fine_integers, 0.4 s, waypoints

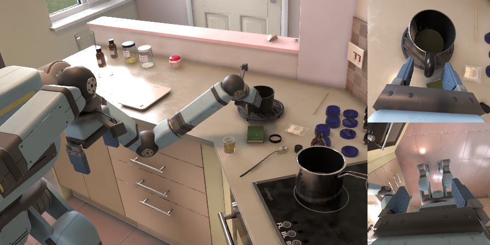R 432 22 342, 0 0 -100, 0 -100 0, 94. L 510 769 97, 6 71 -71, 100 -9 0, 62. Camera 994 -487 833, -46 72 -52, 87 47 -11
43212,2204,34228,31413,-3,0,9400,50998,76911,9662,-18456,-16915,-7700,6222

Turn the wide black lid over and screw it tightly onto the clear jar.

43207,2191,34235,31415,-4,2,9400,51152,73065,13477,-18447,-16935,-7729,6222
